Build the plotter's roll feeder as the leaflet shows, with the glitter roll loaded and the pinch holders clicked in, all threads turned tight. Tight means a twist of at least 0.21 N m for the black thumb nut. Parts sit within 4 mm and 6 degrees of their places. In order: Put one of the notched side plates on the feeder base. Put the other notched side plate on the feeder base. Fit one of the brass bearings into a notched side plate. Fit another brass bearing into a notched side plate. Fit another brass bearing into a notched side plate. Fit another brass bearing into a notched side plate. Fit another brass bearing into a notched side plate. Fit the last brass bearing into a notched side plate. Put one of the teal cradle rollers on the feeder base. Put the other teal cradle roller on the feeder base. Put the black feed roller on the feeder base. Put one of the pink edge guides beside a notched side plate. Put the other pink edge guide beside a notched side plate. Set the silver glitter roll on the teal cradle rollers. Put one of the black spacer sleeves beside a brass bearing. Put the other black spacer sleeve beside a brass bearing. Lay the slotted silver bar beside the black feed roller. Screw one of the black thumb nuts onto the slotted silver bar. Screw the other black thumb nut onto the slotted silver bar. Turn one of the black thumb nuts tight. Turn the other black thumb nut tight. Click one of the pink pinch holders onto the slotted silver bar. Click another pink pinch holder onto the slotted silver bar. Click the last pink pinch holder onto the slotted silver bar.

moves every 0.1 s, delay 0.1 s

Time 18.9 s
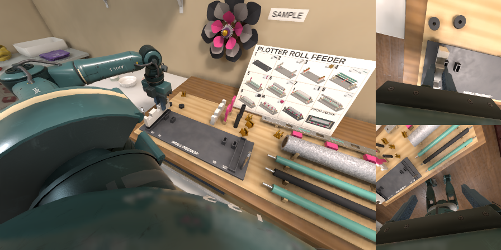C545 R571516272501600501564500423110e588476200 L471594370501600505587501450017e408541325 E550545

L500508499
L499506499500500500500
L499504498
L499505499498500501500
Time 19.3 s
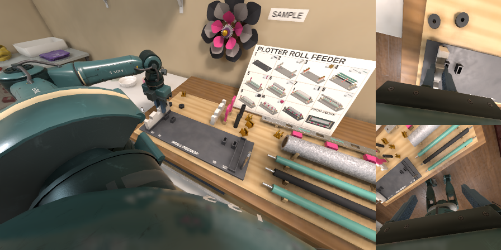C545 R571516272501600501564500423110e588476200 L471597370502600505587501451017e407541324 E550545

L500507500497500502500
L500507501497500503500
L500506501497500502500
L500504501
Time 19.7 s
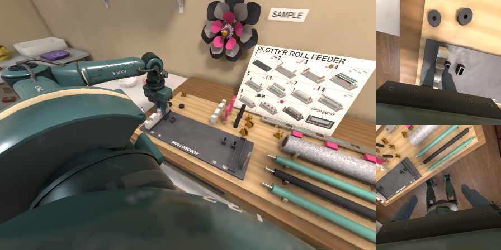C545 R571516272501600501564500423110e588476200 L471600370499600501587501451017e409540327 E550545

hold
hold
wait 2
L500504500500500500510
L500504500500500500508
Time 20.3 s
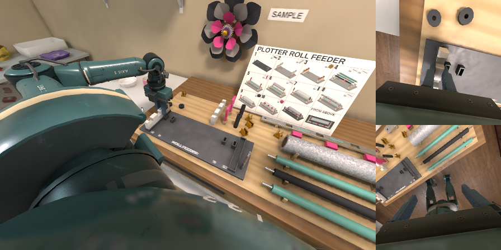C545 R571516272501600501564500423110e588476200 L471600370499600500587501451017e409540327 E550545

hold
hold
hold
hold
R504505495500501500500 L500493500
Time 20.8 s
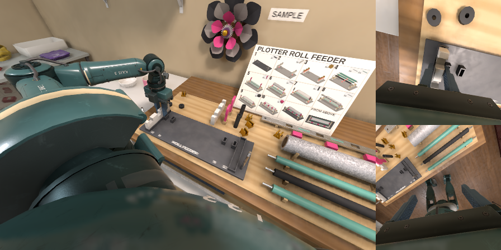C545 R571516272501600501564500423110e588476200 L471601370499600500587501451025e409540327 E550545

R509512488500502500500 L500484500
R518523475500504500500 L500475500
R526532464500506500500e519515461 L501472500
R532538456500508500500e520520452 L505480500
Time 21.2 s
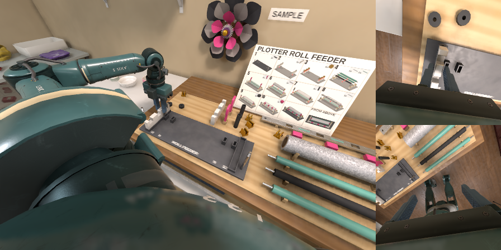C545 R575522266501600500562500421110e592478194 L471595370499600500587501451025e409540327 E550545

R536540451500509500500e520527447 L511491500500500500506
R538542448500509501500e518534445 L523498500
R539542447500509501500e514540444 L536500500
R538542447499509500500e514551447 L549501500499500501500
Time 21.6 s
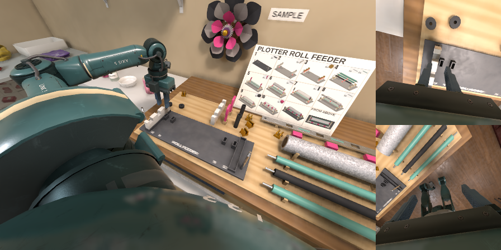C545 R590539246500600501552501414110e601490171 L476589370499600500587501451031e412540330 E550545

R537541449499509499500 L557501500
R535540453499509500500 L561500501
R530537460499508500500 L561500500
R521528471499505499500 L562500500e553493524
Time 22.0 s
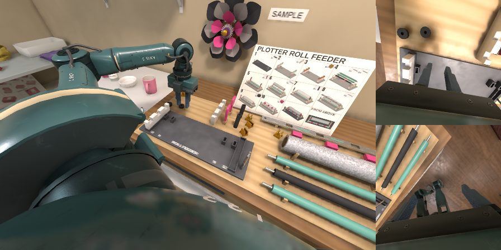C545 R607558223499600501538501408110e603517146 L502589370498600499587501451031e435536347 E550545

R513517482499503499500 L561500500e556492520
R507508492 L555500501e550494514
L546501500e543496509
L532506500
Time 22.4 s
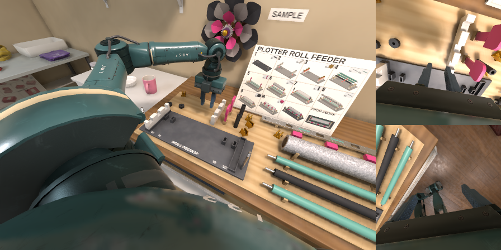C545 R612565216500600501535501406110e602523142 L524590370498600499587501451031e452534353 E550545

R500499500 L519510500
L508509501
L503503501
L500500500
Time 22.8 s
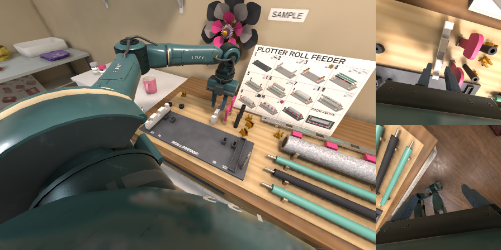C545 R612565216500600500535500406110e602523142 L534593370498600500587501451031e461535354 E550545

hold
R500500500
hold
hold
L500507500
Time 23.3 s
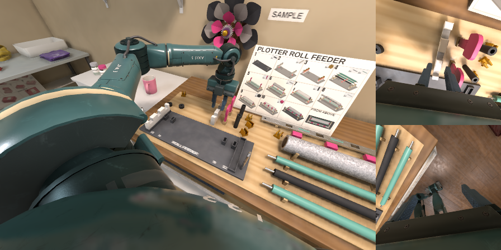C545 R612565216500600500535500406110e602523142 L534593370499600500587501451031e461535354 E550545

L500514500
L500519499501500499500
L500520499
L500517500
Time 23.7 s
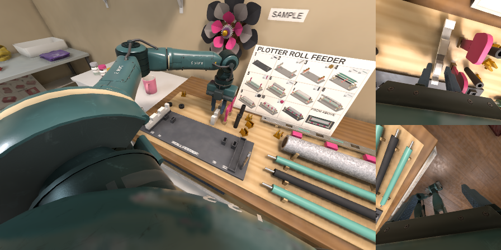C545 R612565216500600500535500406110e602523142 L534599370500600501587501451031e461536354 E550545

L500511500
L500505500
hold
hold
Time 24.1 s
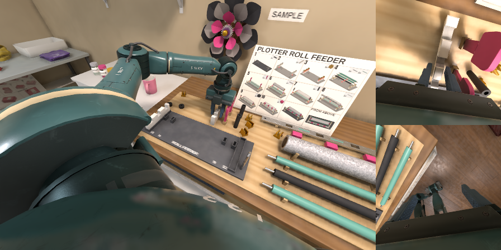C545 R612565216500600500535500406110e602523142 L534603370500600501587501451031e461538354 E550545

L500500500500500500468
hold
hold
hold
